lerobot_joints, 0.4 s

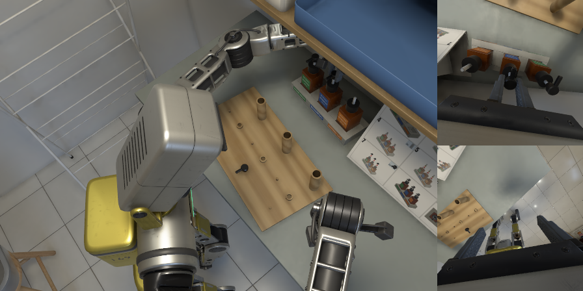R joints 128 38 -99 104 -58 97 -115, 379 -138 1209, 0 0 -100, 0 -100 0, 110. L joints 88 45 -80 52 83 -96 -149, 561 409 1034, 0 1 -100, -42 91 1, 24. Torso joints 468. Base. Camera 242 -325 2049, -6 48 -88, 98 -12 -13
{"right_j1.pos": 128.2, "right_j2.pos": 38.0, "right_j3.pos": -99.4, "right_j4.pos": 104.0, "right_j5.pos": -57.6, "right_j6.pos": 97.0, "right_j7.pos": -114.5, "right_grip.pos": 100, "left_j1.pos": 87.6, "left_j2.pos": 45.3, "left_j3.pos": -79.7, "left_j4.pos": 52.4, "left_j5.pos": 82.7, "left_j6.pos": -95.7, "left_j7.pos": -148.8, "left_grip.pos": 21, "t1.pos": 467.8, "forward.pos": 0.0, "left.pos": 0.0, "turn_left.pos": 0.0}

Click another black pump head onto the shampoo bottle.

{"right_j1.pos": 128.1, "right_j2.pos": 37.8, "right_j3.pos": -99.4, "right_j4.pos": 103.7, "right_j5.pos": -57.6, "right_j6.pos": 97.0, "right_j7.pos": -114.6, "right_grip.pos": 100, "left_j1.pos": 86.3, "left_j2.pos": 45.2, "left_j3.pos": -79.6, "left_j4.pos": 52.1, "left_j5.pos": 82.7, "left_j6.pos": -94.5, "left_j7.pos": -149.2, "left_grip.pos": 0, "t1.pos": 467.6, "forward.pos": 0.0, "left.pos": 0.0, "turn_left.pos": 0.0}
